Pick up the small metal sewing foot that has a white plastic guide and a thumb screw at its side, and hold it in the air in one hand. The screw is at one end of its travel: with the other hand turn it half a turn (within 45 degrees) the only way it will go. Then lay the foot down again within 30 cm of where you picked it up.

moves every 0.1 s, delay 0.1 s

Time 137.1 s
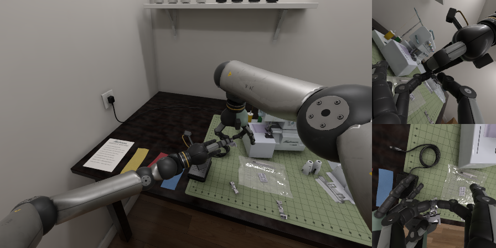C534 R546601386507599514600492503011t500484630i523579645m500513631r477577645e553527298 L537601380590483540515426434014t500516645i523406636m500485646r477406636e408605308

Lm500501500
Li500496497r500497498
Lm500502500
hold
Rt500511493m500483489 L500499498r500499499
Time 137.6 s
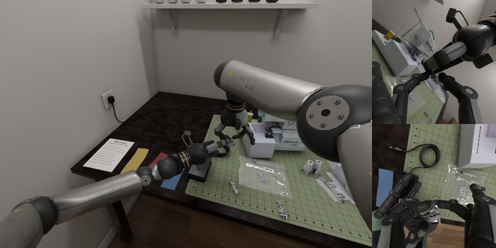C534 R546601386507599514600492503011t500484630i523579645m500513631r477577645e553527298 L537601380590483540515426434016t500517645i523398630m500484646r477399630e408605308

Rt500509494m500486491 L496500497r500498498
Rt500508495m500488492 L491500496
Rt500507495m500489493 L484500493
Rt500506496m500490494 L478501492
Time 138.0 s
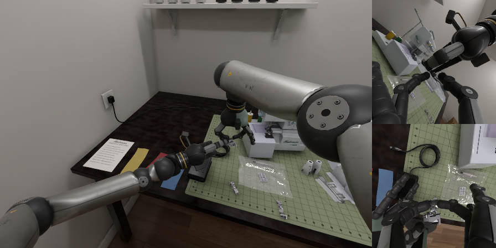C534 R546601386507599514600492503011t500484630i523579645m500513631r477577645e553527298 L534601378590483540515426434015t500517645i523398630m500484646r477399631e407605307

Rt500505496m500491495 L469501492
R501500498t500505497m500492495 L461499492
R503503499500502500500 L455497494
R506508500501505499500m500493496 L451494497
